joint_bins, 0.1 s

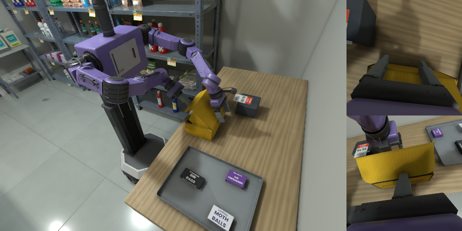R joints 92 14 68 114 -2 103 80, 494 21 139, 80 0 -60, 1 -100 0, 0. L joints 77 14 90 59 41 77 30, 685 71 77, 40 1 -92, 2 -100 0, 80. Torso joints 814. Base. Camera 859 -630 739, -44 59 -68, 85 51 -10

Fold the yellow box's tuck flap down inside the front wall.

125 127 129 120 132 122 125 2 127 129 128 131 125 125 132 217 128 128 128 128
